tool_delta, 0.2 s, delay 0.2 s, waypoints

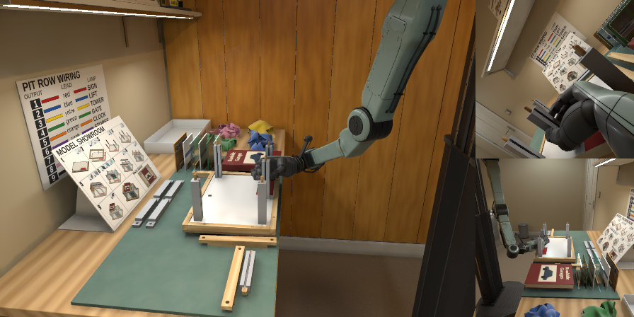R 80 458 1042, -32 1 -95, -95 1 32, 18, tips 19 36 148, 30 74 150, 8 74 149, -13 52 68. Base. Camera 581, -1 36 93, 100 3 0

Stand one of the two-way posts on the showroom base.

R496500500500500500504t500498499i500503500m500502500r500500500 B500500500
